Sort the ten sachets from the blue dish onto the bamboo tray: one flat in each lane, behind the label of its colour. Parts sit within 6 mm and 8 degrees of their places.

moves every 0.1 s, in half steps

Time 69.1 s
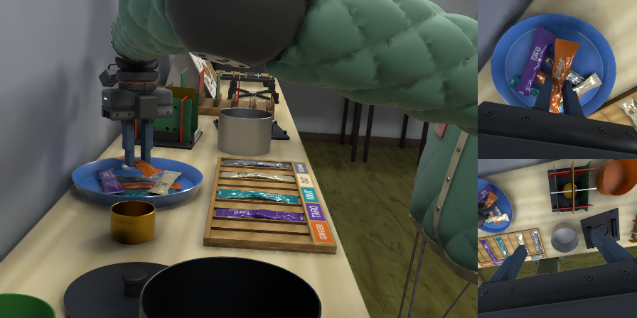C516 R480508551500600500497500600110e556474650 L461571481502600496583501555019e502497365

L500460500508500503500
L500476500506500501500
hold
hold
hold
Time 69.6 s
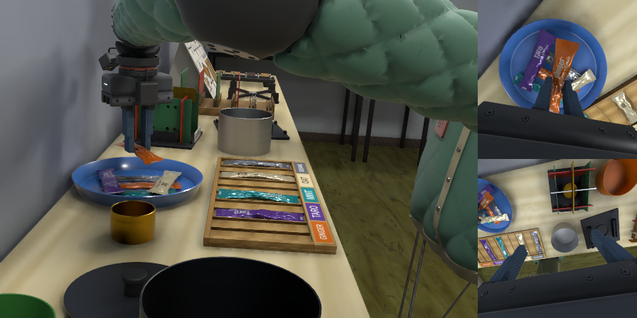C516 R480508551500600500497500600110e556474650 L461566481500600500583499555019e504496363

hold
hold
hold
hold
L506480495
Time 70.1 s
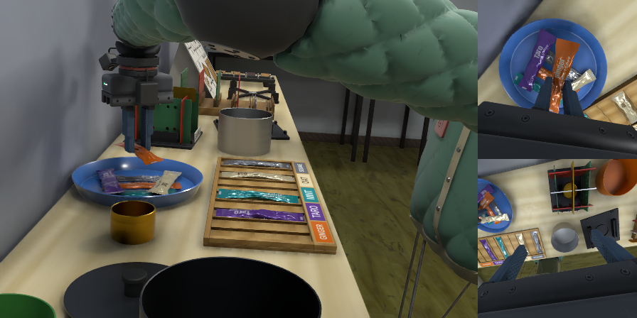C516 R480508551500600500497500600110e556474650 L461566481500600500583499555019e504496363

L511466489500496502500
L533470469498488502500
L555484447498480500500
L566492433498472500500e538490440
L570496429498466500500e542490440
